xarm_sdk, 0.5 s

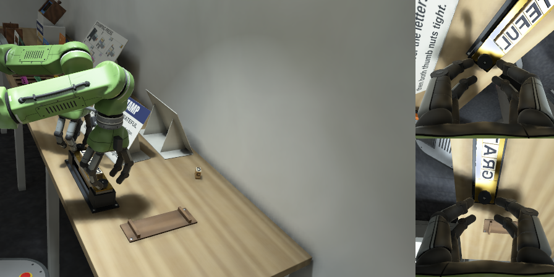R 420 -139 90, 0 0 -100, 86 51 0, 37, tips 18 -26 147, 18 26 147, -18 26 146, -18 -26 147. L 316 70 73, 0 0 -100, -45 -89 0, 39, tips 18 28 146, 18 -27 147, -18 -22 147, -18 22 147. Base. Camera 442 -907 600, 25 87 -43, 97 -19 18
right.set_servo_cartesian([420.4, -138.9, 90.4, 179.9, 0.1, 120.4])
right.set_gripper_position(246)
right.move_thumb(18.0, -26.2, 146.6)
right.move_index(18.4, 26.3, 146.7)
right.move_middle(-18.4, 25.8, 146.5)
right.move_ring(-18.4, -26.0, 146.6)
left.set_servo_cartesian([315.7, 69.5, 72.8, 179.9, 0.1, -26.7])
left.set_gripper_position(261)
left.move_thumb(18.3, 27.5, 146.3)
left.move_index(18.4, -27.2, 146.6)
left.move_middle(-18.4, -22.5, 147.1)
left.move_ring(-18.4, 22.4, 147.1)
base.move(0.0, 0.0, 0.0)

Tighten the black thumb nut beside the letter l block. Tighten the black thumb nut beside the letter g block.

right.move_thumb(18.4, -26.7, 146.6)
right.move_index(18.4, 26.7, 146.7)
right.move_middle(-18.4, 26.2, 146.4)
right.move_ring(-18.4, -25.4, 146.5)
left.set_servo_cartesian([315.6, 67.9, 71.8, 179.8, 0.1, -23.2])
left.set_gripper_position(225)
left.move_thumb(18.5, 25.2, 146.4)
left.move_index(18.4, -25.0, 146.6)
left.move_middle(-18.4, -24.1, 147.2)
left.move_ring(-18.4, 24.0, 147.1)
base.move(0.0, 0.1, 0.0)
